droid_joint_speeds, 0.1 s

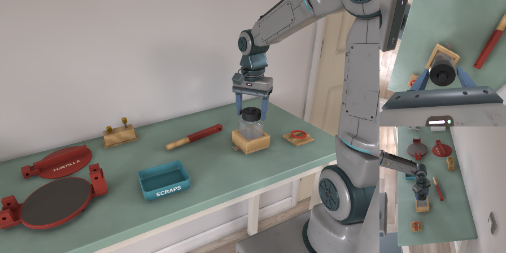R joints 16 1 17 118 -1 60 58, 433 1 118, 1 -1 -100, 83 55 1, 70. Torso joints 428. Camera -192 439 494, 83 -30 -48, -38 -92 -8

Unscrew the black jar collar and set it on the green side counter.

[-0.05, 0.00, -0.05, 0.00, 0.01, 0.00, 1.75, 0.37, 0.000]
